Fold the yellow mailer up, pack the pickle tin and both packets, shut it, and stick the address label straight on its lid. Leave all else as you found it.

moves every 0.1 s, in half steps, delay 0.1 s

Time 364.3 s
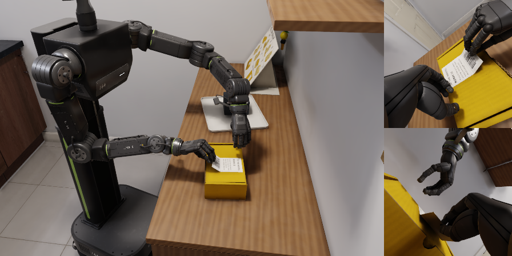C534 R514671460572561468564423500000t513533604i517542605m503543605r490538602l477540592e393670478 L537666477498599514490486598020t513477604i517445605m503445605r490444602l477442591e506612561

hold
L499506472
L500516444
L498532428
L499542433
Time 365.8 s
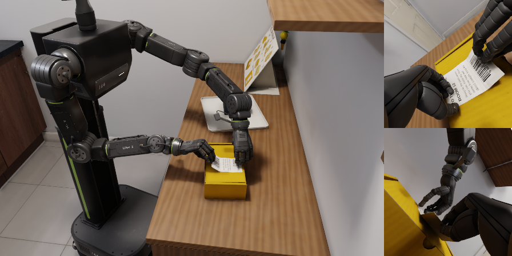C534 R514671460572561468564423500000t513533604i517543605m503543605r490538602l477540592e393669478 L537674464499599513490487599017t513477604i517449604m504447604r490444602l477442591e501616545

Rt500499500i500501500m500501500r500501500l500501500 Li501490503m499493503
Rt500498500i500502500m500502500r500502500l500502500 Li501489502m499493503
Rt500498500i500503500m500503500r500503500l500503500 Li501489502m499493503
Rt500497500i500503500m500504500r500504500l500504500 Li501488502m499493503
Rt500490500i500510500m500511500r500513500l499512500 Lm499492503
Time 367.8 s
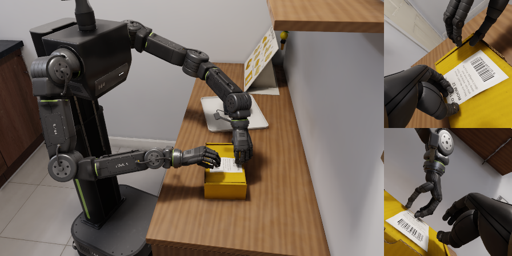C534 R518667447577564507564423499020t513523604i518555605m503556605r490556602l477557592e396657436 L537674464499599513490487599020t513477604i518445605m503444605r490444602l477442591e501616545

R547530456527474501500 Li501483501
R528540471 Li501484502
R511536486
R502524497 L498516503
Lm499490504
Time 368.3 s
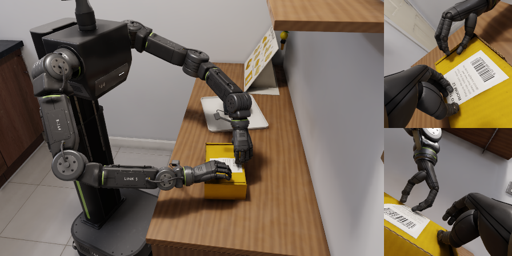C534 R523673442575562523564423497017t513526603i518555605m503556605r490556602l477557592e404649428 L537674465499599513490487599021t513477604i518444605m503444605r490444602l477442591e501616545

Rt499497501
Rt499495502
Rt498494502 Li501486502m500491503
Rt498493502 L496518502
Rt498492502 L483516502i501487502
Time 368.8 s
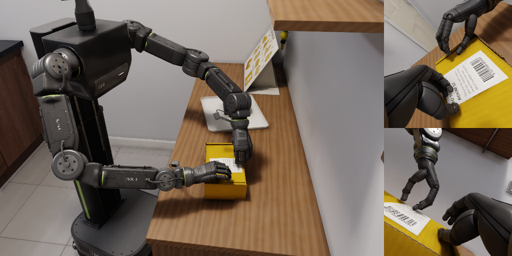C534 R523674442575562523564423497016t514527604i518555605m503556605r490556602l477557592e404649428 L537674465499599513490487599021t513477604i518443606m503444606r490444602l477442591e501616545

Rt498491501 L466514501
L452514500i501488501m500493502
Rt497490501 L445514503i501490500m500495502
R502506501t497489502 L444512504i501493500m500497501
Rt497488502 L445512506i502497500m501498501
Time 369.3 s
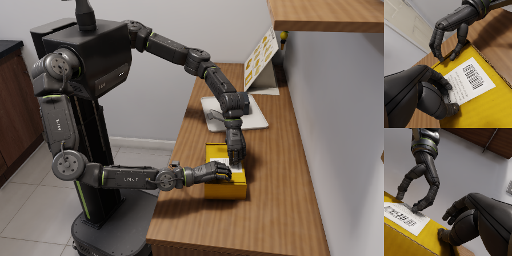C534 R523674442575562523564423497016t514527604i518555605m503556605r490556602l477557592e404649428 L529673465500599512489488599028t513477604i517435607m503439607r490444602l477442591e503616551

Rt496488502 L445512506i502501500m501500500
Rt496487502 L446510504i502503500m501500500
Rt496486502 L446510504i501505500m500501500
L446510504i500505500m500502500
Rt495485501 L448510505i500505499m500502500
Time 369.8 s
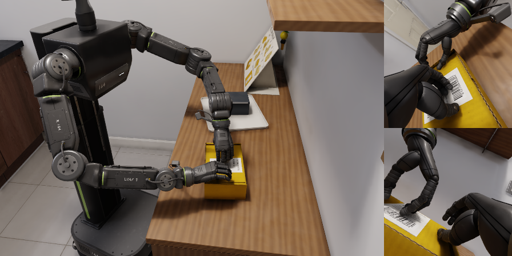C534 R523673442575562523564423497017t514526604i518555605m503556605r490556602l477557592e404649428 L518674465500599513490487599024t513477604i518440606m503442606r490444602l477442591e503617554

L451510505i500504499m500502500
Rt495484501 L464508505i500503499m500501500
Rt494484501 Li500502500
Rt494483501
hold
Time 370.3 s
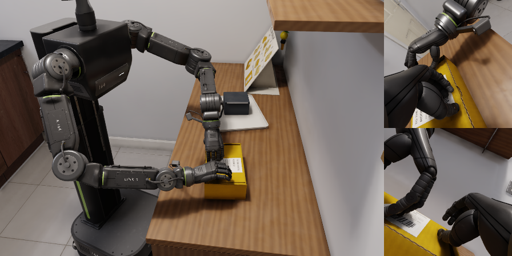C534 R524673442575562523564423497018t513525604i518555605m503556605r490556602l477557592e404649428 L512675465499599513490487599020t513477604i518445605m503446605r490444602l477442591e503618556

Rt494482502 Lm500498501
hold
Rt494482502 L500508500m500497501
Rt494481501 L501514498i499500500
L512514494
Rt494480501 L531512493
L549510492i500497501m500494502
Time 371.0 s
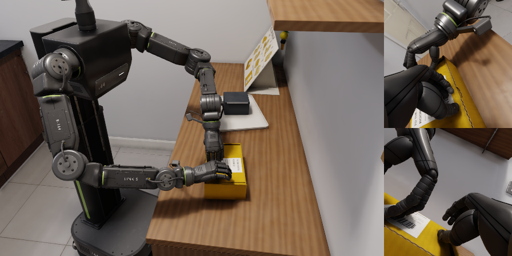C534 R523673442575561523564423497018t512525604i518555605m503556605r490556602l477557592e404649428 L513675464499599513490487599016t513477604i518449604m504448604r490444602l477442591e503619554

Rt495480500 L561508494i500495501
L562508495i499493502m500493503
Rt499478501 L562508495i499491502m500492503
Rt501478501 L562508495i499490503m500491504
Rt502477501 L561510494i500489502
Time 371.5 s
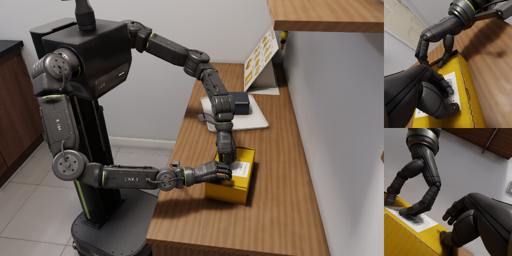C534 R524673441575561523564423497018t508525604i518555605m503556605r490556602l477557592e404649428 L525675462498599513490487599017t513477604i517449604m504446604r490444602l477442591e502618549

Rt503477501 L551510496i500489502m499491504
Rt503477502 L533512500i500489502
Rt504477502 Li500490502
L509514505m499491504
Rt504477501 Li500490502
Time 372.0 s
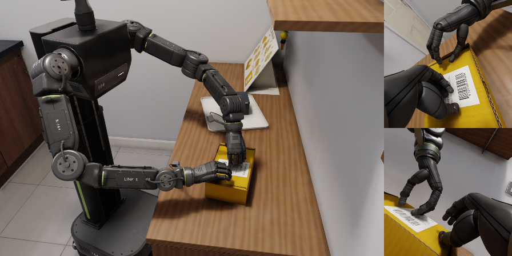C534 R523673441576561523564423497019t510524604i518555605m503556605r490556602l477557592e404649428 L531674461499599513490487599019t513477604i518445605m504445605r490444602l477442591e500617545

Rt505478501
R502510504t505474500i500504500m501504500r500504500l500504500 L506512505t500503500i500487502m499487503r500497500l500497500
R500494503t506467498i500509500m501509500r500509500l500509500 L507496508t500509500i500480501m499480502r500491500l500491500
R500474497t506460496i500514500m500514500r500513500l500514500 L507474513t500514500i500472499m499476501r500488500l500486500
R492450484497500508500t505461495i500512500r500511500l501510500 L508452529500496500500t500512500i499473497m499473499r500489500l500490500
R484434468495500514500t503468494i500507500m500507500 L508432552496492499500i500491498m500484498r500493500
R472432451490500525500t500480495l500503500 L510434586492486497500i500507500m501503499l500497500
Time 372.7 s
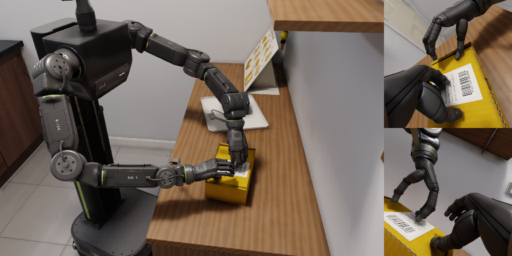C534 R523668439574563523566425498060t519496604i518569605m503569605r490569603l477571592e403644422 L533670464499599513489487599059t513490604i517417604m502419606r490431602l477429592e503615551

R465438437487500533500t497505500 L512448615488480496500i500512501m501511500l500498500e526484639
R460452424484502541500t495517504l500501500 L516464633485478496500i500509501m500511500e515488653
R460460418484502543500t495521504 L518470640485476496500m500506500
R461466419485502542500t497515502 L519474639485476496500
R464470426488502539500 L518474633487476497500
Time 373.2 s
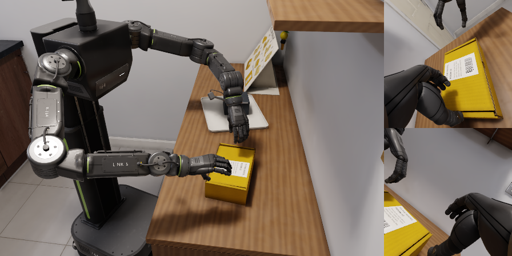C534 R516657425556581516582443504056t513502605i518570605m504571605r490571603l477573592e402612404 L536660487502600504474497597051t513492604i517429605m503428605r490429602l477427592e506612582

R473478446492504527500 L515478618487478497500
R483486469 L513480598490482497500
L507488563
L503494532
hold
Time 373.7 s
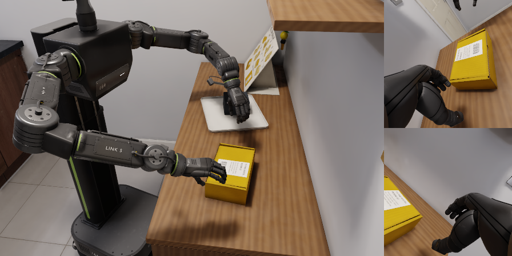C534 R511654416544589511589456504051t513507605i518570605m504571605r490571603l477573592e403596402 L540656508504600496462505592051t513492604i517429605m503429605r490429602l477427592e502611601

hold
hold
hold
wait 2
R498500503
hold
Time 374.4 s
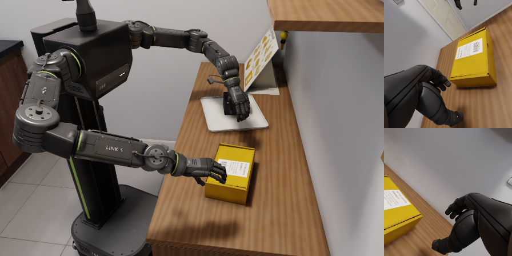C534 R512654417544589511590456504051t513507605i518570605m504571605r490571603l477573592e404596402 L540656508504600496462505592051t513492604i517429605m503429605r490429602l477427592e502611601

hold
hold
hold
hold
hold
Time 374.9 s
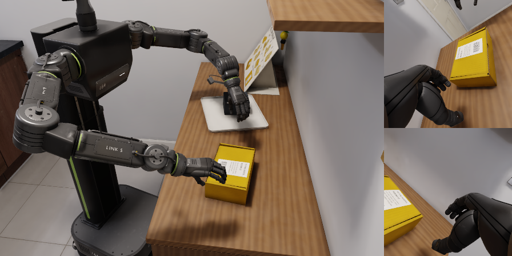C534 R512654417544589511590456504051t513507605i518570605m504571605r490571603l477573592e403597402 L540656508504600496462505592051t513492604i517429605m503429605r490429602l477427592e502611601

hold
hold
hold
hold
hold
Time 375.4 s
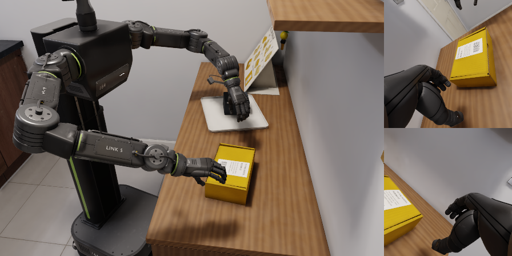C534 R512654417544589511590456504051t513507605i518570605m504571605r490571603l477573592e403597402 L540656508504600496462505592051t513492604i517429605m503429605r490429602l477427592e502611601

done
